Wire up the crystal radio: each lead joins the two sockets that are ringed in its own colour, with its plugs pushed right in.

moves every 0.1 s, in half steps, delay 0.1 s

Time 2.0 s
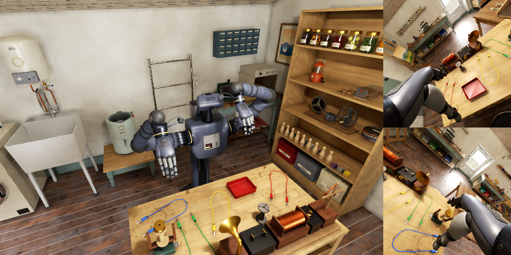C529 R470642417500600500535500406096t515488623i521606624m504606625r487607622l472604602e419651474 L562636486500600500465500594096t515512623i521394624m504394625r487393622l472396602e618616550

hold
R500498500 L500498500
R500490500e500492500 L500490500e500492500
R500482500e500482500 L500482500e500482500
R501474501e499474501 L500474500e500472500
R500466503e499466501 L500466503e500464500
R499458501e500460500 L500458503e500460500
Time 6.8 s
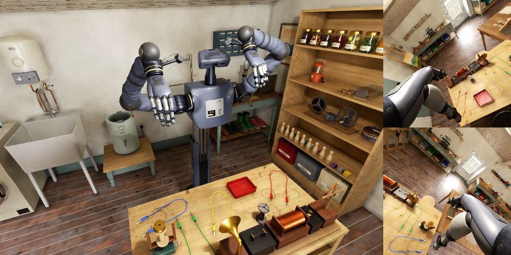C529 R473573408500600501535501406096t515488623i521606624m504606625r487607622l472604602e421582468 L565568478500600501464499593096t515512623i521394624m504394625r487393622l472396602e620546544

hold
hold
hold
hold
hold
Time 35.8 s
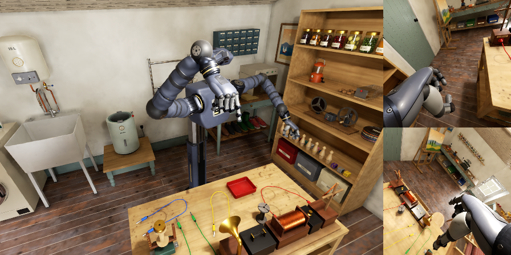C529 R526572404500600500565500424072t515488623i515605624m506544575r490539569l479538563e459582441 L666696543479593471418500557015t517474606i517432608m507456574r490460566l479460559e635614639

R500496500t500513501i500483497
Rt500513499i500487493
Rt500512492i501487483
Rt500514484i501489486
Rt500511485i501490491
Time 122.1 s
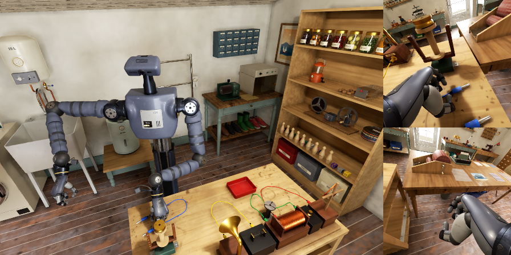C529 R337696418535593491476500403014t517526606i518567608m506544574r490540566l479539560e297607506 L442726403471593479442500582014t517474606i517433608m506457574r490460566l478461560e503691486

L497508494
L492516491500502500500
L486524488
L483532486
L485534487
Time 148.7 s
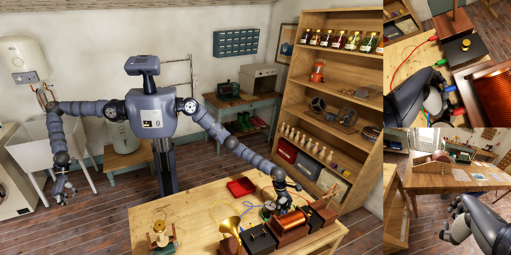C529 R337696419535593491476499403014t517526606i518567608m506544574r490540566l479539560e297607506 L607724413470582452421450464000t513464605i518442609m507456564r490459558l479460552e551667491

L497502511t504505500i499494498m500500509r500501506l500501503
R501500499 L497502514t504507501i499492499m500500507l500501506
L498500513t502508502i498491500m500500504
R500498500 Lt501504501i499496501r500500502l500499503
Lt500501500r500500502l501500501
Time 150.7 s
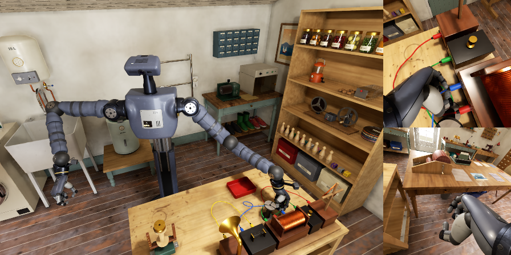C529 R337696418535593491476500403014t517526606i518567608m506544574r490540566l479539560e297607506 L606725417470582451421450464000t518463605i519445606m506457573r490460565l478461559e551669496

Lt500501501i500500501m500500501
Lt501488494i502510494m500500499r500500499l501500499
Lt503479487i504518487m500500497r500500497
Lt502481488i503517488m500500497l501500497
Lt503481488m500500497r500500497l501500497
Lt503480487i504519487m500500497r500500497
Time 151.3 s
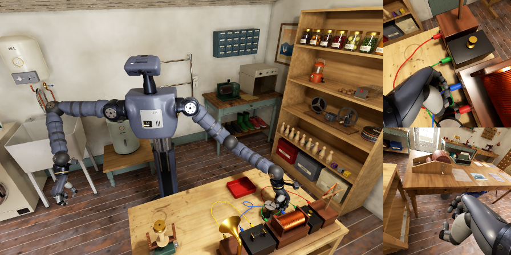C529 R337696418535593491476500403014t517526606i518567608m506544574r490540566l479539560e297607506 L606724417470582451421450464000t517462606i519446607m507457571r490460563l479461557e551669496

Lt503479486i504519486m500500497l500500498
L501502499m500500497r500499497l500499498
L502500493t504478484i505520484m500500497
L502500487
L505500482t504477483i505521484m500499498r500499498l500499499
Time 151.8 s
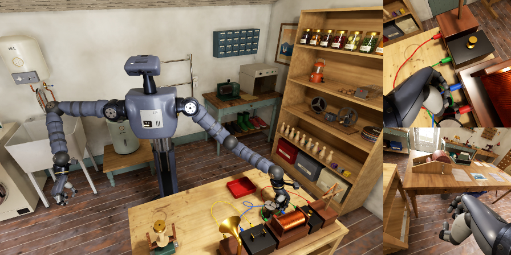C529 R337696418535593491476500403014t517526606i518567608m506544574r490540566l479539560e297607506 L606724417470582452421450464000t517461606i519446607m507457567r490459559l479460554e551668495

L507500479
L509498475t505476483i505522483l500499499
L510498473
L510498470t507476483i505523482r499499499l500500499
L512498466
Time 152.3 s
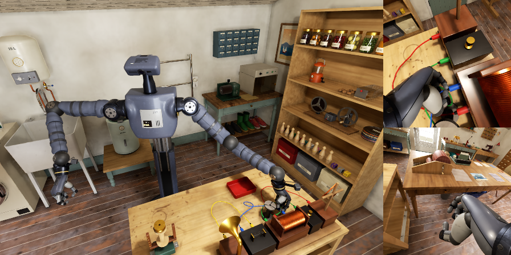C529 R337696419535593491476499403014t517526606i518567608m506544574r490540566l479539560e297607506 L606725415470583452421450464000t514460605i519447607m507456565r490458558l478459553e551667492

Lt509476482i506524481m500499499
R504502493 L511498465
L512498463t509475481i506524479
L512498466i506524480
L507498476t508483488i504517486m500500502r500501502l500500501
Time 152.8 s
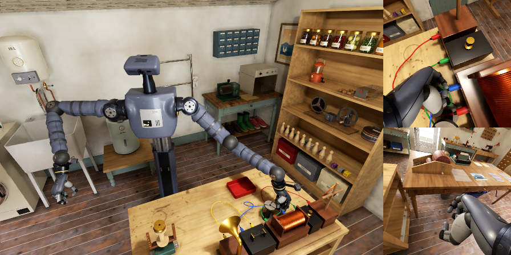C529 R337696419535593491476499403014t517526606i518567608m506544574r490540566l479539560e297607506 L606725415470583453421451463000t512459605i519447607m507455564r490457557l478459552e551667491

L504500487t506498497i501502496m500500504r500501504l500501503
R507502490 L501500496t505510502i499490500m500501505r500502508l501502507
L500498500t505513503i498487501m500501508
R500502497 L499498501t505513504i498487502r500501505
R501500499 L501500504t501506501i499494501m499500505l500500502
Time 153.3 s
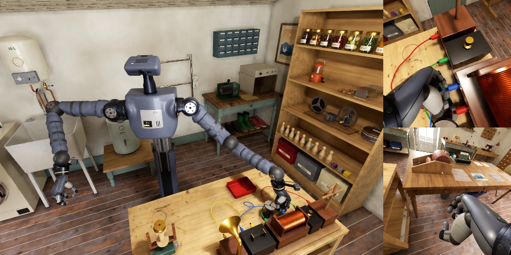C529 R337696418535593491476500403014t517526606i518567608m506544574r490540566l479539560e297607506 L606724415470582451421450465004t517467606i518439607m507456570r490460564l479461558e551668494

L503500506t500501500i500499500
R501500499 L503500506t499498499i500502500m500500501
R501500499
R500500500 L500498500
R499500501 L500494500
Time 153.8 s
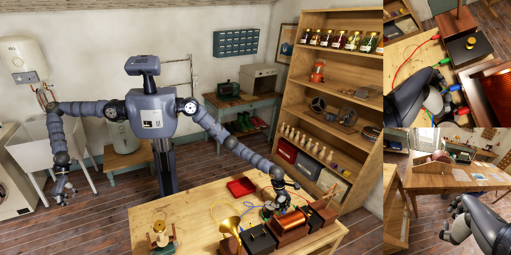C529 R338696418535593491476500403014t517526606i518567608m506544574r490540566l479539560e297608506 L607725416470582451421450464011t517471606i517434608m506456574r490460566l478461560e551668495

L500490506
R499500501 L503482517
R497500503 L504474527t500503500i500498500
L506464538501502496500
L508458551504504490500
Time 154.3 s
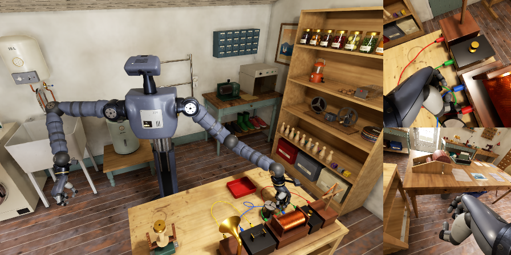C529 R337696418535593491476500403014t517526606i518567608m506544574r490540566l479539560e297607506 L607721419471582451421450464011t517472606i517434608m506456574r490460566l478461560e552668499

L502452557507508482500
L493450559510510473500e511494578
L478450555511512465500
L464450546511514459500
L453454537511514462500
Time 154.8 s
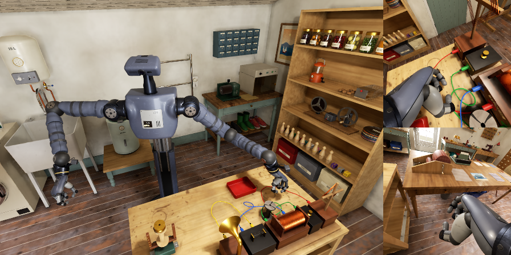C529 R337696418535593491476500403014t517526606i518567608m506544574r490540566l479539560e297607506 L607708434486590459410471468014t517474606i517433608m506456574r490460566l478461560e554668518

L449462527508512468500
L459474518505508476500
L474484511502506484500
L489492505502504493500
hold
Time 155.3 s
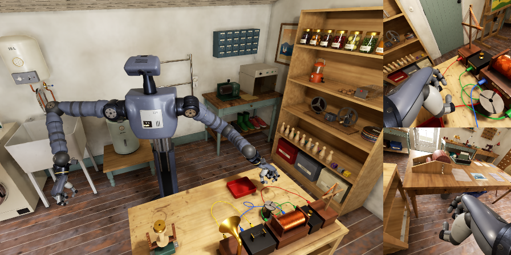C529 R337696418535593491476500403014t517526606i518567608m506544574r490540566l479539560e297607506 L596699442508593465403499476014t517474606i517433608m506456574r490460566l478461560e552668531

L499502499500500500500
hold
L500500500
hold
hold
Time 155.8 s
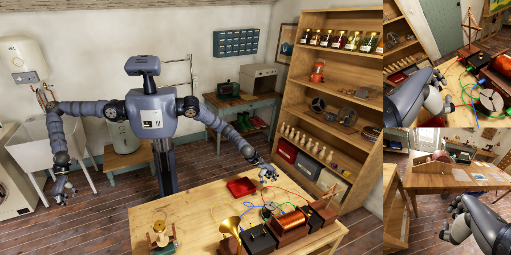C529 R337696418535593491476500403014t517526606i518567608m506544574r490540566l479539560e297607506 L596699442509593465403500476014t517474606i517433608m506456574r490460566l478461560e552668531

hold
hold
hold
hold
hold
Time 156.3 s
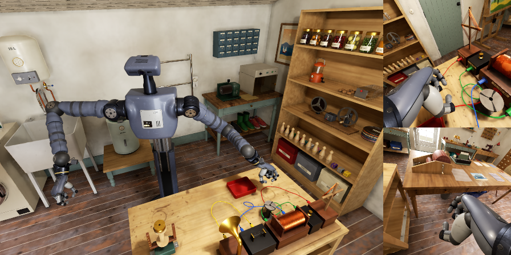C529 R337696418535593491476500403014t517526606i518567608m506544574r490540566l479539560e297607506 L596699442508593465403500476014t517474606i517433608m506456574r490460566l478461560e552668531

done
